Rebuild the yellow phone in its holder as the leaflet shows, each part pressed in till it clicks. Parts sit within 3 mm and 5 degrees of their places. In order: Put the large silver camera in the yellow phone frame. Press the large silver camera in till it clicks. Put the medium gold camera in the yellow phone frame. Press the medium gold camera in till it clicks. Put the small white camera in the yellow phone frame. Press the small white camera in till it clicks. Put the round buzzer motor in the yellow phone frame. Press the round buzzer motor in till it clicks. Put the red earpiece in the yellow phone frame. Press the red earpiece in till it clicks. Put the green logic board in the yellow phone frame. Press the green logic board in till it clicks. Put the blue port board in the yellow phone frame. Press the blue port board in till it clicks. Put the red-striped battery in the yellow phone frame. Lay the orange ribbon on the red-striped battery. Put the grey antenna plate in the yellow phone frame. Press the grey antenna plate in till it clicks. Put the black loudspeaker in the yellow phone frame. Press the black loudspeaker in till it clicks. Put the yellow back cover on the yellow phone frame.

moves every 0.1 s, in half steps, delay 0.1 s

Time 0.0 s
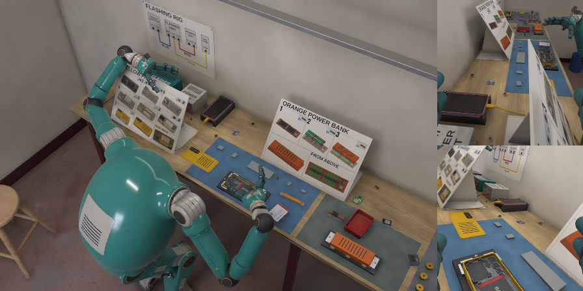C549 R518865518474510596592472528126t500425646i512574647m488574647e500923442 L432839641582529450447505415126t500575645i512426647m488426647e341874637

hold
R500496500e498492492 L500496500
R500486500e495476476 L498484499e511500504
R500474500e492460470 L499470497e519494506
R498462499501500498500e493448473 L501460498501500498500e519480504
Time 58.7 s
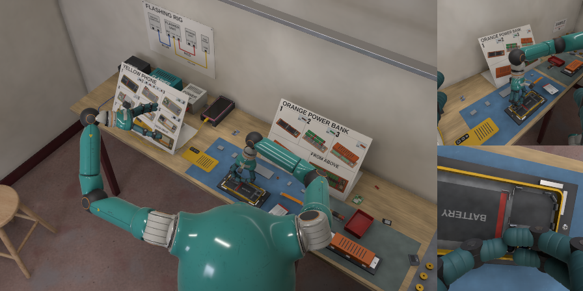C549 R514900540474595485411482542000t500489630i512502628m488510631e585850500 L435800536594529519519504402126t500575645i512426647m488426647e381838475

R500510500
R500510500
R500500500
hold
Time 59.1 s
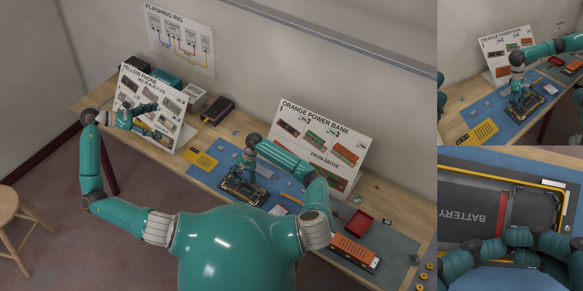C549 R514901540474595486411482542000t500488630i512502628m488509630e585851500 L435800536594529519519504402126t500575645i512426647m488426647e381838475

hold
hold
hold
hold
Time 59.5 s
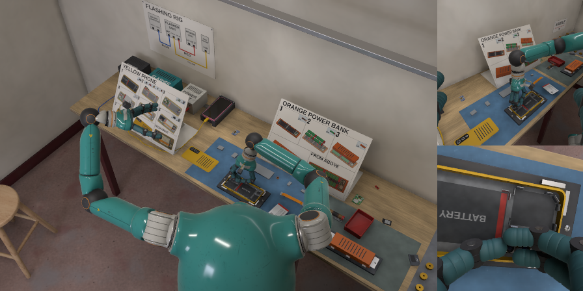C549 R514901540474595485411482542000t500488630i512502628m488509630e585851500 L435800536594529519519504402126t500575645i512426647m488426647e381838475

Rt500504498m500495497
R501500502t500501499m500498499
Rt500499500i500501500m500501500
Rt500498500i500502500m500502500
Rt500496500i500504500m500504500
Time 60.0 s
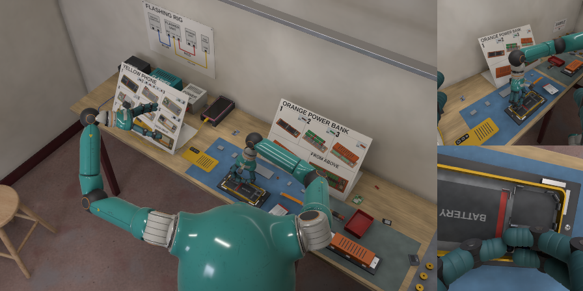C549 R514901540474595485411482542001t500488630i512503628m488509630e585851500 L435800536594529519519504402126t500575645i512426647m488426647e381838475

Rt500493500i500511501m500508500
Rt500496499i500511501m500506500
Ri500509502
Rm500501500
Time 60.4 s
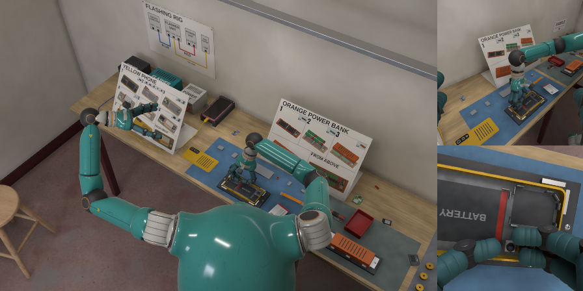C549 R514901540474595485411482542015t500482630i512513629m488516630e585851500 L435800536594529519519504402126t500575645i512426647m488426647e381838475

Ri500503501
hold
hold
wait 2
R501492502507500496500
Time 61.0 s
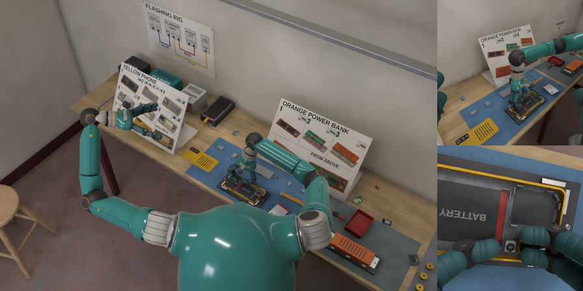C549 R514901540474595485411482542017t500482629i512516630m488517630e585851500 L435800536594529519519504402126t500575645i512426647m488426647e381838475

R504484502513500490500
R505484504523498484500
R508488505532496476500
R510490505538496470500
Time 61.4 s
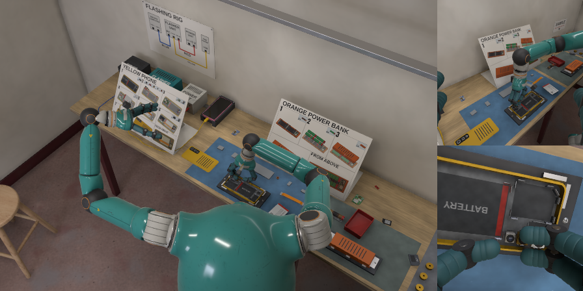C549 R516898541486599501409487539017t500482629i512517630m488517630e586847501 L435800536594529519519504402126t500575645i512426647m488426647e381838475

R510492505541496471500
R509492506539496472500
R509494506536496474500
R505502504525496480500
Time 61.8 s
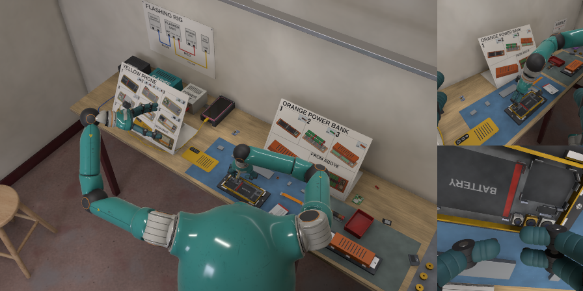C549 R518896543505596527406495534017t500482629i512517630m488517630e585845502 L435800536594529519519504402126t500575645i512426647m488426647e381838475

R504510502515498486500
R501514502
R500516500502500499500
R500516500
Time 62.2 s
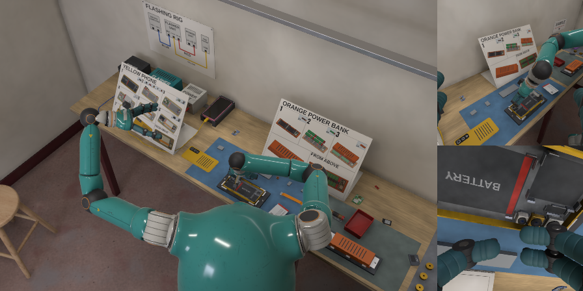C549 R519899544513592537405500532017t500482629i512517630m488517630e583844503 L435800536594529519519504402126t500575645i512426647m488426647e381838475

R500514500
R502516499
R502518499i500501502
R503518498
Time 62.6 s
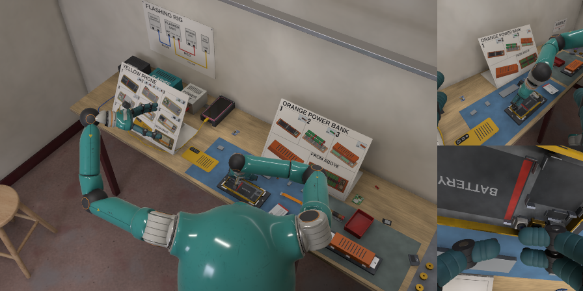C549 R519900544512592537405499532017t500482629i512515627m488517630e583846502 L435800536594529519519504402126t500575645i512426647m488426647e381838475

Ri500503505
hold
Ri500504506
Ri500504507
Ri500505507
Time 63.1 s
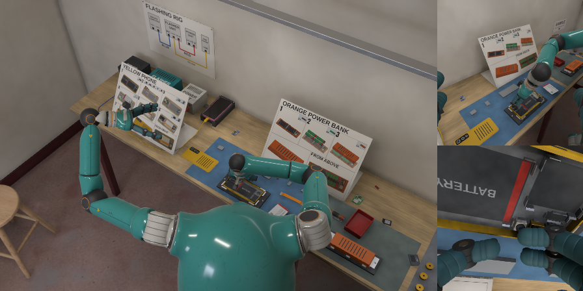C549 R518901544512592537405499532016t500482629i512514627m488517630e583846502 L435800536594529519519504402126t500575645i512426647m488426647e381838475

R505510497498498497500
R508490498496488493500i500507508
R513468499492476491500t500499500i500508508m500501500
R525452503489460490500
